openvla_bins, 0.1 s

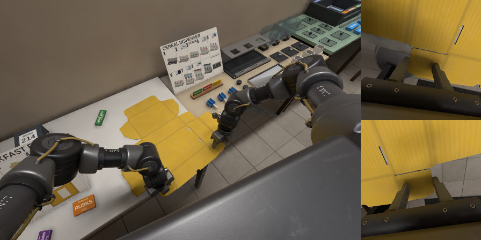R 195 119 883, -5 61 79, 78 -47 41, 52. L -77 298 756, 5 54 84, 78 -55 31, 52. Base. Camera 801, 0 -58 -81

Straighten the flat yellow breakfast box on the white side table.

128 137 121 128 131 131 115 125 133 124 128 130 132 116 128 128 128
